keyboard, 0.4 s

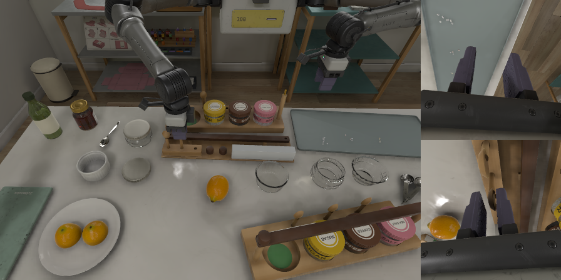R -96 542 528, 0 100 0, 5 0 100, 17. L 370 469 686, 0 100 0, 2 0 100, 38. Base. Camera 646, 0 74 68, 100 1 0

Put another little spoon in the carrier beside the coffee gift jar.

R> a1 f9
